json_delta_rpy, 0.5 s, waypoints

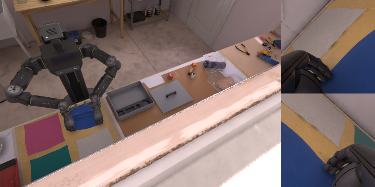R 565 -103 14, 2 3 -100, 99 -12 1, 38, tips 13 14 104, 18 64 105, 3 65 105, -11 65 103, -24 66 92. L 596 71 14, 1 -3 -100, -98 21 -1, 38, tips 12 -14 104, 17 -64 106, 3 -65 105, -11 -65 102, -23 -67 92. Base. Camera 1215 41 1248, -47 31 -83, 46 89 7

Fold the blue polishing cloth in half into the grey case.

{"right": {"position": {"x": 0.0, "y": -0.1, "z": -2.5}, "rotation": {"roll": -0.1, "pitch": -0.1, "yaw": 0.6}, "grip": 0.29, "thumb": {"thumb_x": 0.0, "thumb_y": 5.0, "thumb_z": 0.0}, "index": {"index_x": 0.0, "index_y": -8.6, "index_z": 0.0}, "middle": {"middle_x": 0.0, "middle_y": -8.7, "middle_z": -0.1}, "ring": {"ring_x": 0.0, "ring_y": -11.9, "ring_z": 0.0}, "little": {"little_x": 0.9, "little_y": -7.0, "little_z": 0.0}}, "left": {"position": {"x": 0.3, "y": 0.1, "z": -2.5}, "rotation": {"roll": 0.0, "pitch": 0.1, "yaw": 0.1}, "grip": 0.27, "thumb": {"thumb_x": 0.0, "thumb_y": -6.3, "thumb_z": 0.1}, "index": {"index_x": 0.0, "index_y": 10.0, "index_z": -0.9}, "middle": {"middle_x": 0.0, "middle_y": 8.6, "middle_z": -0.1}, "ring": {"ring_x": 0.0, "ring_y": 11.2, "ring_z": 0.0}, "little": {"little_x": -0.1, "little_y": 11.0, "little_z": 0.0}}, "base": {"forward": -0.7, "left": 0.5, "turn_left": 0.1}}
